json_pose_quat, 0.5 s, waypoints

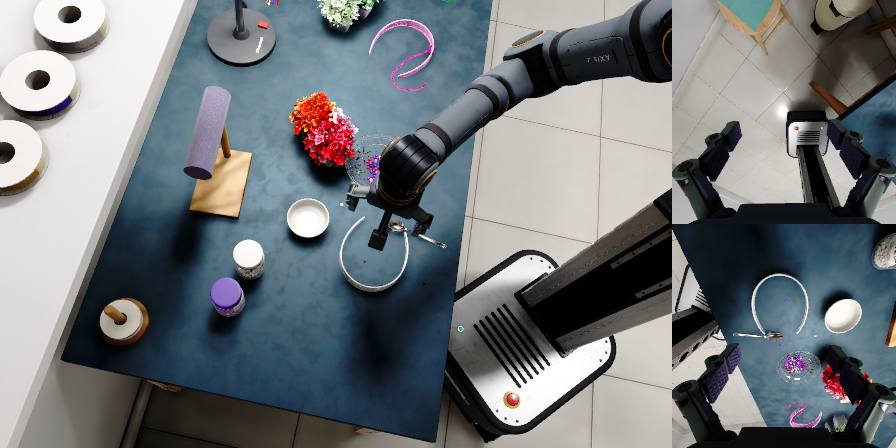R 384 -338 170, -4 -4 -100, 57 -82 1, 106. L 641 216 239, 0 0 -100, 0 -100 0, 106. Camera 727 -102 1097, -26 -27 -93, -83 55 8
{"right": {"position": [0.384, -0.338, 0.170], "rotation": [0.015, 0.955, 0.296, -0.025], "gripper": 0.106}, "left": {"position": [0.641, 0.216, 0.239], "rotation": [0.001, -1.000, 0.000, 0.001], "gripper": 0.106}}

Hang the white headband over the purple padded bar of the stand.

{"right": {"position": [0.350, -0.271, 0.131], "rotation": [0.015, 0.943, 0.332, -0.035]}}
